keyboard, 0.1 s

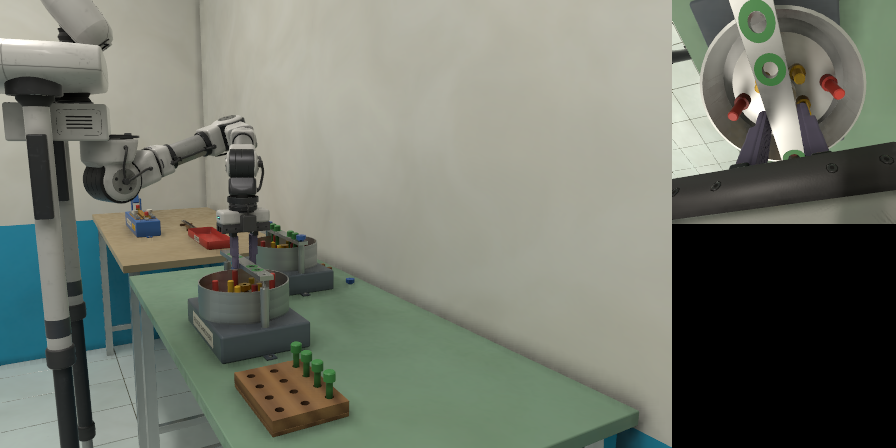R -208 299 1199, 0 100 -1, 88 1 47, 30. Base. Camera 1290, 0 17 99, 100 -1 0

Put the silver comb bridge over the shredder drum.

> f5 x11
